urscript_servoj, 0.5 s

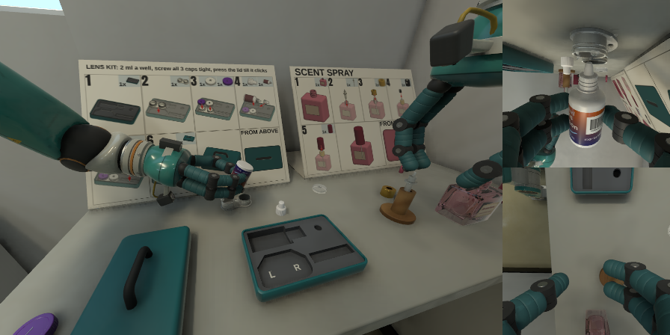R joints 102 100 -87 142 96 -75 60, 313 -289 131, -1 0 -100, 100 6 -1, 32, tips 0 -25 145, 12 24 147, -12 24 147. L joints 108 39 -129 85 -129 -48 120, 464 -63 66, -13 -95 -27, 99 -14 0, 26, tips 0 22 145, 12 -21 146, -12 -21 146. Torso joints 445. Base. Head -14 26. Camera 194 -23 216, 87 -22 -44, -25 -97 0
servoj([1.7859, 1.7427, -1.5180, 2.4739, 1.6838, -1.3095, 1.0446]) # right
rq_move(190) # right
set_thumb([0.000, -0.025, 0.145]) # right
set_index([0.012, 0.024, 0.147]) # right
set_middle([-0.012, 0.024, 0.147]) # right
servoj([1.8764, 0.6744, -2.2508, 1.4913, -2.2433, -0.8350, 2.0997]) # left
rq_move(203) # left
set_thumb([0.000, 0.022, 0.145]) # left
set_index([0.012, -0.021, 0.146]) # left
set_middle([-0.012, -0.021, 0.146]) # left
set_torso([0.445])
set_base([0.000, 0.000, 0.0000])
set_head([-0.2487, 0.4503])

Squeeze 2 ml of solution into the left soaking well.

set_thumb([0.000, -0.026, 0.146]) # right
rq_move(232) # left
set_thumb([0.000, 0.009, 0.140]) # left
set_index([0.012, -0.013, 0.144]) # left
set_middle([-0.012, -0.010, 0.143]) # left
set_head([-0.2490, 0.4485])
